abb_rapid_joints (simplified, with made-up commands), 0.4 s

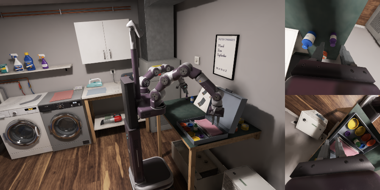R joints 50 33 15 85 7 48 -100, 365 -517 1063, 6 7 -100, -71 70 0, 20. L joints 16 58 18 55 14 31 -31, 642 332 955, 34 -2 -94, 6 100 0, 52. Torso joints 807. Base. Camera -395 -1356 1724, 25 90 -37, 95 -30 -8
T_ROB_R: MoveAbsJ [49.8,32.8,14.7,85.4,7.1,48.0,-100.2], v10, fine, tool0;
T_ROB_R: g_MoveTo 20.4;
T_ROB_L: MoveAbsJ [16.5,58.5,17.8,54.6,13.7,30.7,-30.7], v10, fine, tool0;
T_ROB_L: g_MoveTo 51.8;
Set_torso [806.5];
Set_base [0.0,0.0,0.0];

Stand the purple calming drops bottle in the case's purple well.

T_ROB_R: MoveAbsJ [49.8,32.8,14.7,85.4,7.1,48.0,-100.1], v10, fine, tool0;
T_ROB_L: MoveAbsJ [16.3,61.2,17.0,52.5,13.5,31.0,-30.4], v30, fine, tool0;
